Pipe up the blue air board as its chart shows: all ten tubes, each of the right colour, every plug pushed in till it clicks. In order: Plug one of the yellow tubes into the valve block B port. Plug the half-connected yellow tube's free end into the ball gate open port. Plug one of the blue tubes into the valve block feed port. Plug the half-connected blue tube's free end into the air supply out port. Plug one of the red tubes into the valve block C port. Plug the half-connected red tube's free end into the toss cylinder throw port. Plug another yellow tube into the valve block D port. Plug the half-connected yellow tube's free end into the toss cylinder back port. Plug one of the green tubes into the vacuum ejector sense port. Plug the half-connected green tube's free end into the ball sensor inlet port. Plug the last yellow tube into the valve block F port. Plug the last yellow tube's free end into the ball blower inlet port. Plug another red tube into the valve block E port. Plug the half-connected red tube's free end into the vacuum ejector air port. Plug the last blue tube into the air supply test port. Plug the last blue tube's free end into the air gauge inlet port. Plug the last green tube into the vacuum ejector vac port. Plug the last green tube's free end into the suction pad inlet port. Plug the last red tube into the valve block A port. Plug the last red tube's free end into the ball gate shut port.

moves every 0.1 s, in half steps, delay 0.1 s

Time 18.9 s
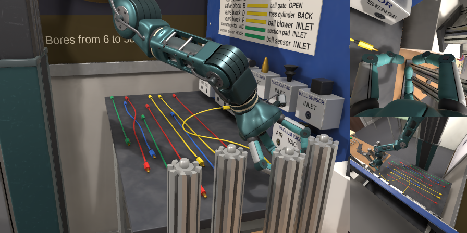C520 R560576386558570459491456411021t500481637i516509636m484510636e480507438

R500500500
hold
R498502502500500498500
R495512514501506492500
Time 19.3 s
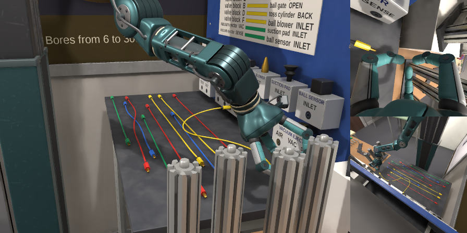C520 R560576386558570459490455411021t500481637i516509636m484510636e480507438

R493524527501512486500
R499528544500518482500
R511524553500520482500
R515528546499520486500
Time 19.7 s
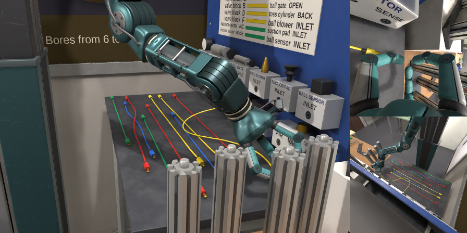C520 R561582394560564452475458413021t500481637i516509636m484510636e475512446

R515532528497518488500
R509536511
R502530502
R496516498500500500500
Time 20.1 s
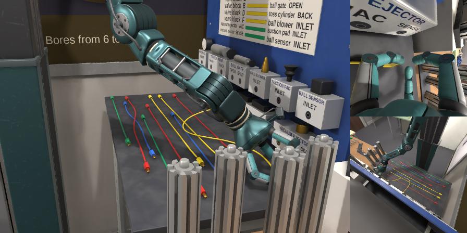C520 R563588397559560446466458416021t500481637i516509636m484510636e477511447

R488506499
R472500495
R461500492
R457500489
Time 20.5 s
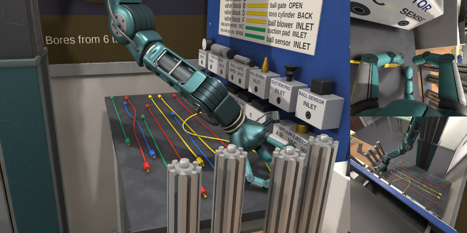C520 R558589396559560446466459416021t500481637i516509636m484510636e474513448

R459500488
R461500488
R465498490
R476492496
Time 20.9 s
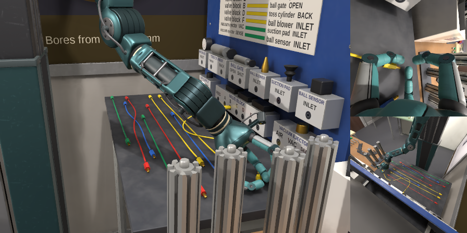C520 R549589394559560446466459416021t500481637i516509636m484510636e468515450

R490484499500502500500
R500476504502512502500
R501474508506522505500
R492480517510528505500
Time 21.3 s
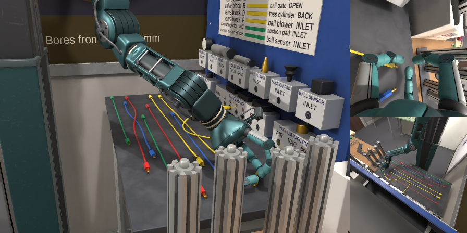C520 R548584394554562443460460418021t500481637i516509636m484510636e465516454

R481490526512532503500
R471498529514534503500
R465500525514532503500
R465498523514532501500
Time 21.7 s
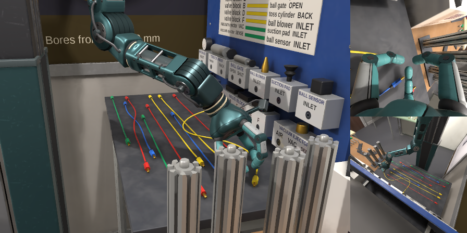C520 R542583400538569439443466426021t500481637i516509636m484510636e460518460

R471496527514534503500
R492492539512534505500
R513488550509532507500
R525492549509532507500
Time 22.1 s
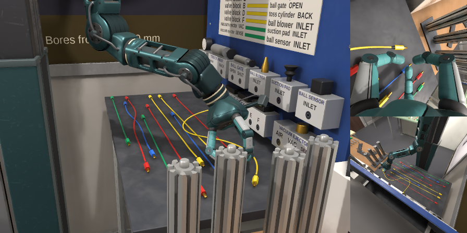C520 R539582407521575438427469438021t500481637i516509636m484510636e458518463

R530496537509532507500
R524502521510530503500
R515506510510528501500
R506508501508522501500
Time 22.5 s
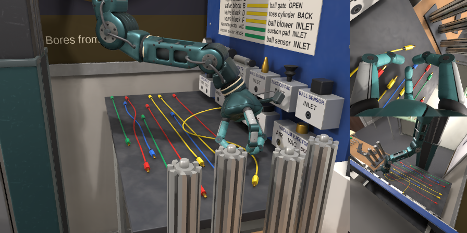C520 R544582413505580440417470454021t500481637i516509636m484510636e465517462

R504506498506516501500
R500504498504510500500
hold
R500500500500500500500
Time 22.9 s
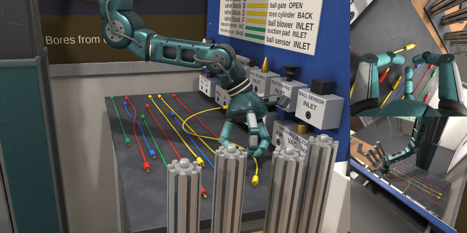C520 R544583412500582442413471460021t500481637i516509636m484510636e468516461

hold
R498502498
R493510487504506496500
R492518477509512495500
R505518468508518497500
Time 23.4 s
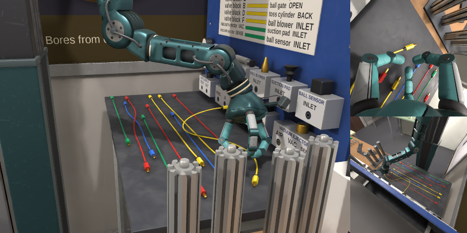C520 R543585411500583444412473461021t500481637i516509636m484510636e469516460

R522514466506520501500
R525522476504516502500
R521534490502508504500
R512534501
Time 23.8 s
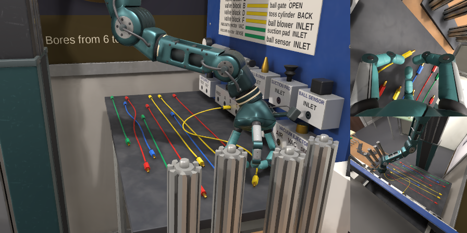C520 R547589405492585448408474471021t500481637i516509636m484510636e479512455

R504524502500500500500t500503500i498499500m502499500
R498514502t500505500i496498500m504497500
R498510500t500505500
R498512498t500505500i496498500m504498501
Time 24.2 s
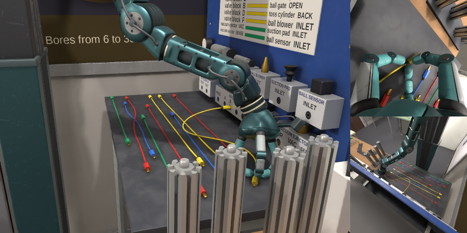C520 R548593406492585448408474472015t500485637i514508636m486508636e482511454

R500512498t500504500i496498500m503498501
Rt500504500i496498500m503498501
Rt500504500i500500501m503498501
Rt500502500m499500500
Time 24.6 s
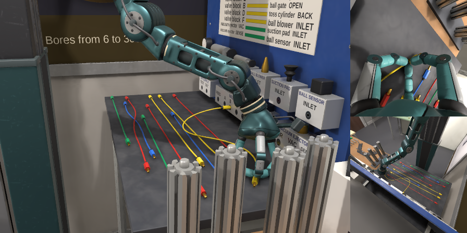C520 R548593406492585448408474472008t500489637i512507637m489506636e482511454

Rt500504497i494497497m505497497
R498506498
R498496500
R498484498t500504497i495497497m505497497
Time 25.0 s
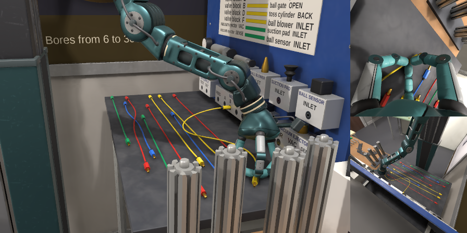C520 R548593406492585448408473472005t500490637i510506635m489506636e481512454

R498468498t500505496i496497497m506496496
R498452500t500505496i496498498m507496495
R498446502t500505496i496498498m507496495
R500462500t500506496m508495495
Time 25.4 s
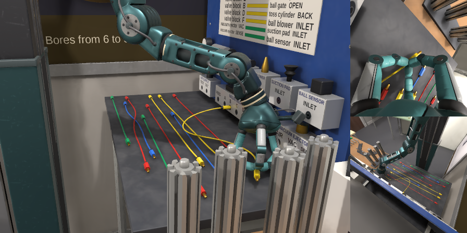C520 R548586405492585448408474472002t500491636i506504634m490506636e477513456

Ri495497497m509495494
Rt500507495i495497496m510495493
Rt500508494i494496495m510494492
Rt500509494m511494492
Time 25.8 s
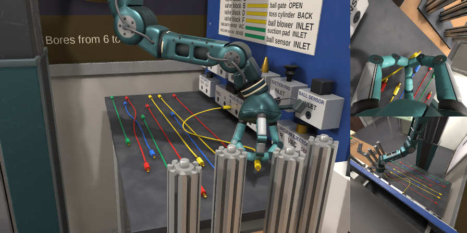C520 R548582405492585448408474472001t500491637i506503634m490506637e477513456

R495496506500498500500i493496495m512493491
R482484514500490498500t500510493i492496494
R469478523500480496500m513493490
R458484534500472496500t500511492i491495493m514492489
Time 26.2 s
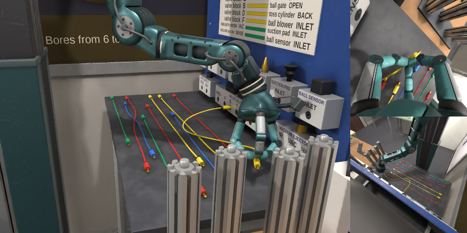C520 R546580407495585447409475467001t500491637i506503634m491505637e471515459

R451494543500468496500t500512492i490494492m514492488
R451500549500464496500t500512491i490494491m515491487
R454502552500462496500t500513490i489494490
R458504552500462496500i488493490m516491486
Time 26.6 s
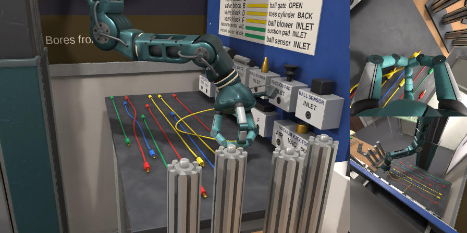C520 R536579417511585448419478446001t500491637i506503634m491505637e454518466

R464504555500462496500t500514490i488493489m517490485
R472500555500462498500t500514489i487493488m517490484
R478496558500462498500t500515489i487492488m518490484
R486494559498462500500t500515488i486492487m519489483
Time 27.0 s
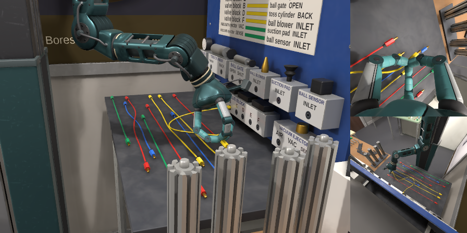C520 R530579428527584454437479426001t500491637i505503634m491505637e443518471

R492492561498462500500t500515489i487492488m518490484
R499488564498462500500
R503486565498462500500
R507482565496462500500t500516488i486492487m519489482
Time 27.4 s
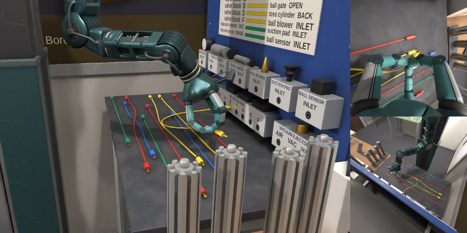C520 R529577442539583461459478411001t500491637i505503634m491505637e437517472

R509480567496462500500
R509478567496462500500
R509476567496462498500t500517486i484491484m521488479
R509476569496462498500
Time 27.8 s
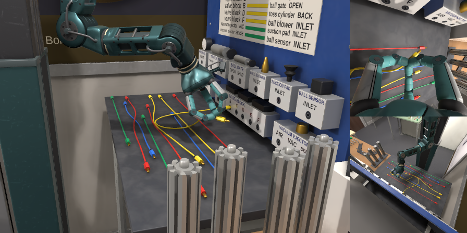C520 R531572456549582471485475404001t500491637i505503634m491505638e435517471

R507476569496462498500t500516488i485492487m519489482
R505474569496462498500
R501474568496462498500
R497474568496462496500t500515488i487492487m518490483
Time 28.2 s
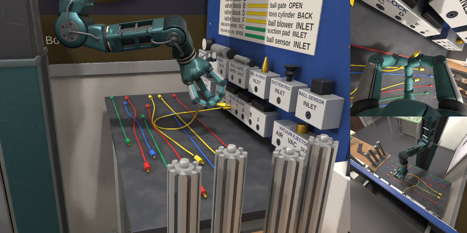C520 R532567471557580483511471405000t500491637i505503635m491505638e435517468

R493476568498462496500t500517487i484491485m520488481
R493478566500462498500m520488480
R495476566500462496500t500516488i485492486m519489482
R498478562500462496500t500518486i483490484m521488479
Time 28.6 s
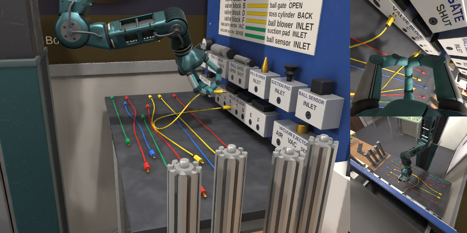C520 R531562486562578498536469412000t500491638i505503635m491505638e436517466

R500480558500464496500t500516488i486492487m518489483
R507484549500468498500
R512488537500472498500
R519492526500476498500
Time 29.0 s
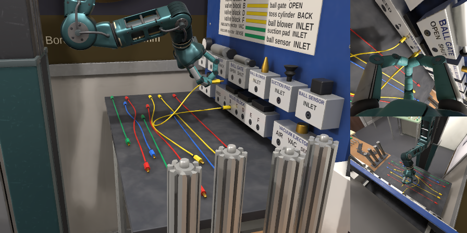C520 R532558498563577513556468423000t500491638i505503635m491505638e442518466

R518496516502482500500
hold
R504500500
hold
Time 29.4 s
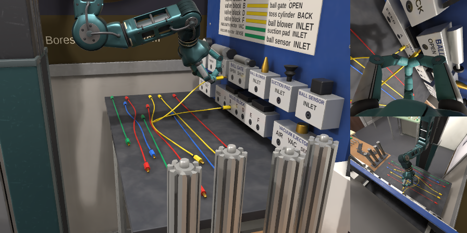C520 R535557501561576520563468429000t500491638i505503635m491505638e446518467

hold
R513494507498504502500
R525490511495510506500
R525496507
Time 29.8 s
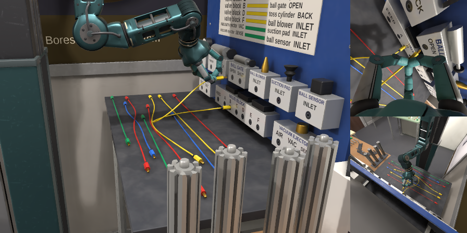C520 R536556502561577518562468428000t500491638i505503635m491505638e449518467

R516506500
R511510495
R509508495500500498500
R506500499503500488500
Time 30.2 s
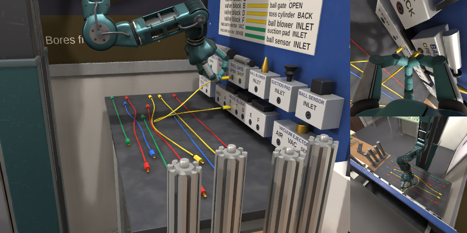C520 R540557502560578516561468427000t500491638i505503635m491505638e452518468

R506494505506500479500
R510494505507500475500
R514496505507500475500t500516487i485491485m519489481
R514498503504500482500t500518485i483490483m521488478
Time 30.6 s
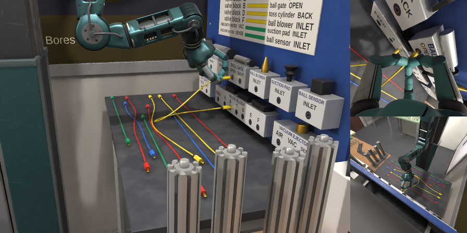C520 R541557502571568519556463426000t500491638i505503635m491505638e445518467

Rt500520484i481489481m523487476
Rt500520483i480489479m524486475
hold
R512496503
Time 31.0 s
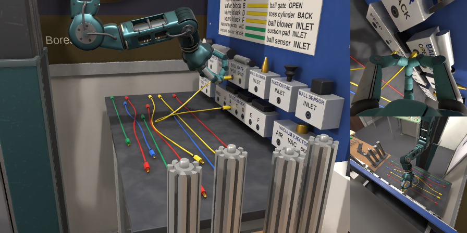C520 R541557502574565520554461426000t500491638i505503635m491505638e444518466

R516496504
R523494506
R527496507
R531496507
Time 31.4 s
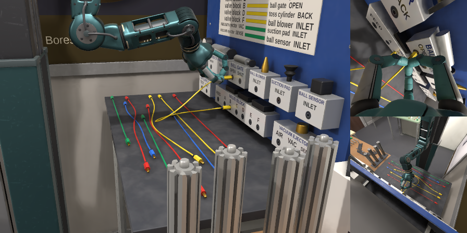C520 R542556503574565520554461426000t500491638i505503635m491505638e445518467

R527498507
hold
hold
hold
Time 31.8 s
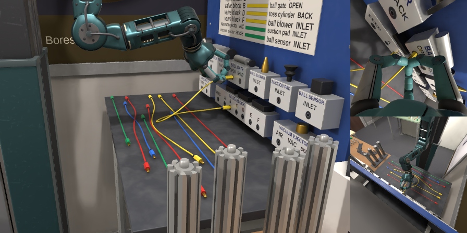C520 R543557503573565520554461426000t500491637i505503635m491505638e446518467

R523496506
R514498503t500517485i484490483m521488478
R504498500498500498500t500506493i495497493m510494489
R500498500t500494499i507504500m497502497
R498496500t500490500i511506502m493504499
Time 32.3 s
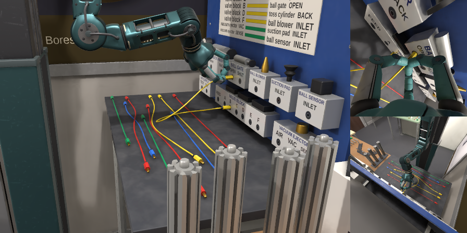C520 R543556503574565519554460426001t500491637i505503634m491505637e445518467

R494490499t500489501m491505500
R484486496t500493500
R475480493t500498500i503502501m497502501
R467474490500498502500
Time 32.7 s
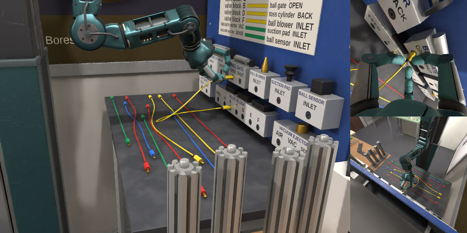C520 R541554502574565519554460426022t500480637i515509636m483510636e442518466

R459472490500488504500t500501500m501500500
R451474491497476508500
R438478496493468511500
R431486503491466513500
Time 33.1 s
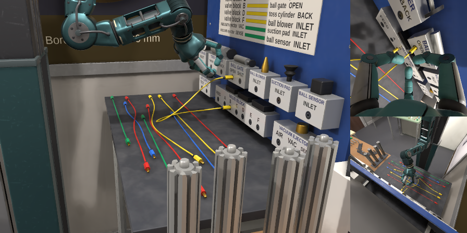C520 R531549500569568526564461433022t500481637i516509637m483510637e438518466

R433506507491464511500
R439528510491462507500
R449548509492462503500
R455558505494462501500
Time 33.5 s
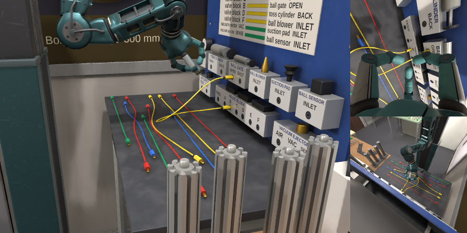C520 R517551502556574538581462455021t500481636i516509637m483510636e435517466

R460568502498460504500
R464574496498460504500
R471578493497462506500
R473580489497462508500
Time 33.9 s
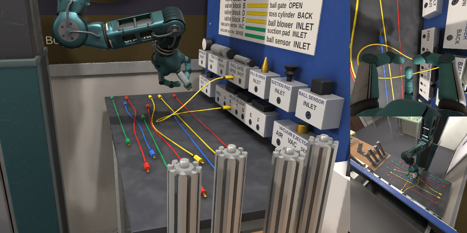C520 R508566502542575551591462481021t500481636i516509637m483510636e435517467

R479574490495462510500
R485564494493464509500
R492548499493466507500
R498536504493470505500
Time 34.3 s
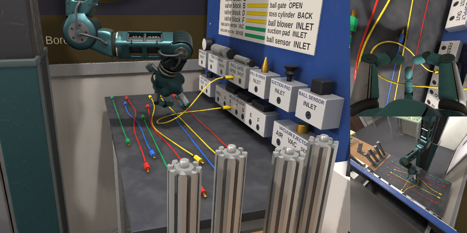C520 R504581501523579557594468507021t500481636i516509637m483510636e444518467

R501524506494476503500
R501516506494480501500
hold
R500502502
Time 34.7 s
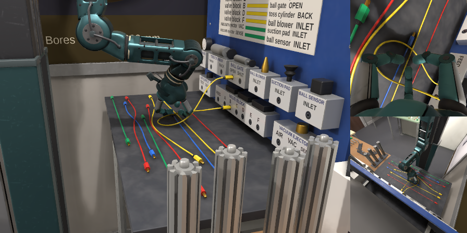C520 R504586502511581557592470524021t500481636i516509637m483510636e449518468

hold
hold
R494496503498492498500
R489494507499484494500
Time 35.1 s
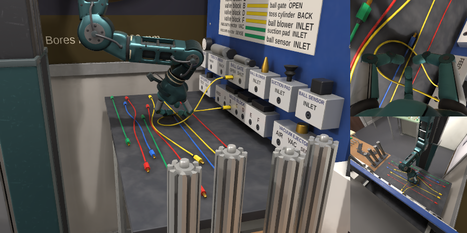C520 R503586503511582557592470526021t500481636i516509637m483510636e449518467

R486500517503484486500
R487508525508488483500
R498510522502486496500
R508508517493480511500
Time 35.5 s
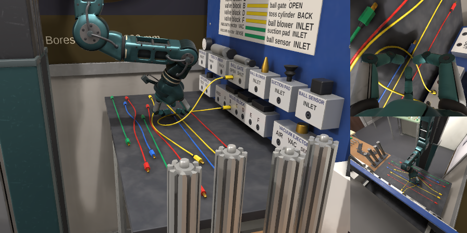C520 R501587507510580560586463535021t500481636i516509637m483510636e447518467

R513508509488476515500
R508512505489476511500
R502516502491478507500
R498518502494482503500
